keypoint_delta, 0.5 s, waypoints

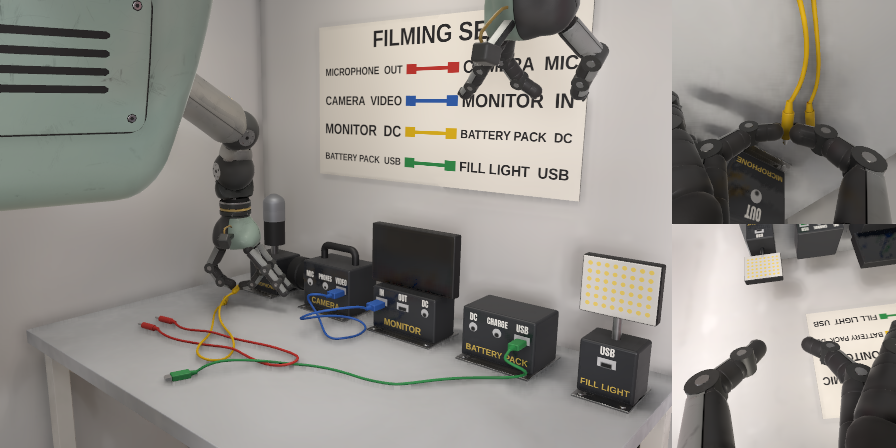R 242 -15 708, 45 73 52, -72 -4 69, 34, tips 0 -27 145, 23 100 132, 0 25 147, -23 103 129. L -190 361 1166, 0 100 1, -99 0 17, 5, tips 0 14 129, 23 -97 134, 0 -8 130, -23 -95 136. Base. Camera 395, 0 20 98, 100 0 0

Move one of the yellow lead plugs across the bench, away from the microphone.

R500500499504500497497500503t500499500i500504496m500500500r500500500 L468430430505500494496500504t500490494i500509506m500515490r500506504 B500500499
